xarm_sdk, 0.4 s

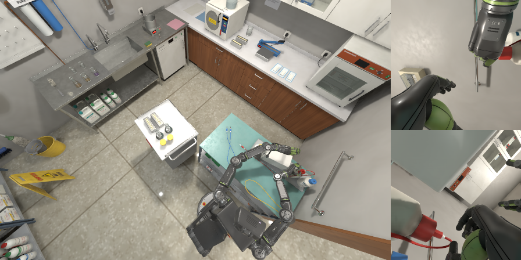R 745 -45 216, 65 -75 13, 73 66 18, 12, tips 18 28 106, 17 66 108, 7 43 74, -10 40 66, -21 39 60. L 775 141 277, 90 -26 -34, 4 84 -54, 96, tips 15 12 123, 21 -106 124, 4 -106 125, -13 -107 122, -28 -104 102. Base. Camera -116 341 1513, 24 32 -91, 81 -59 1
right.set_servo_cartesian([745.2, -45.1, 215.8, 53.3, 77.0, 4.9])
right.set_gripper_position(104)
right.move_thumb(17.5, 27.8, 106.5)
right.move_index(17.4, 65.8, 107.5)
right.move_middle(6.5, 43.2, 74.1)
right.move_ring(-10.0, 40.3, 65.8)
right.move_little(-21.3, 38.9, 59.6)
left.set_servo_cartesian([774.7, 141.4, 277.3, -122.5, 50.6, -132.5])
left.set_gripper_position(850)
left.move_thumb(15.0, 12.0, 123.1)
left.move_index(21.1, -105.7, 124.2)
left.move_middle(4.0, -106.2, 125.3)
left.move_ring(-12.6, -106.9, 121.5)
left.move_little(-28.2, -104.4, 102.2)
base.move(0.0, 0.0, 0.0)

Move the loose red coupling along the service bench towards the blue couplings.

right.set_servo_cartesian([713.1, -27.4, 232.9, 53.5, 77.0, 4.9])
right.set_gripper_position(102)
right.move_thumb(17.5, 27.9, 106.5)
right.move_index(17.0, 66.1, 107.5)
right.move_middle(6.5, 43.2, 74.3)
right.move_ring(-10.0, 40.7, 65.3)
right.move_little(-20.8, 39.0, 58.9)
left.set_servo_cartesian([774.1, 141.7, 277.8, -122.4, 50.6, -132.5])
base.move(-0.1, 0.0, 0.0)
